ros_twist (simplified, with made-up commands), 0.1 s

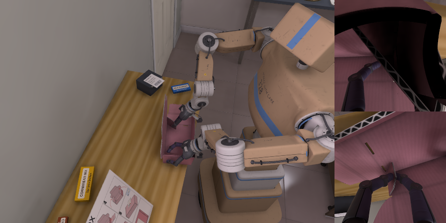R 458 -105 44, 46 -9 -88, 47 87 15, 0, tips 0 1 141, 0 12 147. L 500 87 37, 73 -8 -68, 11 99 0, 37, tips 0 23 145, 0 -30 146. Base. Camera 546 668 1067, -4 -64 -77, -100 5 1

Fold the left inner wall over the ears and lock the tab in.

right_twist: {linear: {x: -0.002, y: 0.002, z: -0.027}, angular: {x: 0.00, y: 0.00, z: 0.00}}
right_gripper: {position: 0.000}
right_thumb: {thumb_x: 0.000, thumb_y: 0.000, thumb_z: 0.000}
right_index: {index_x: 0.000, index_y: 0.000, index_z: 0.000}
left_twist: {linear: {x: 0.000, y: 0.017, z: 0.012}, angular: {x: 0.00, y: 0.00, z: 0.00}}
left_gripper: {position: 0.021}
left_thumb: {thumb_x: 0.000, thumb_y: 0.000, thumb_z: 0.000}
left_index: {index_x: 0.000, index_y: 0.000, index_z: 0.000}
cmd_vel: {linear: {x: 0.000, y: 0.000}, angular: {z: 0.00}}
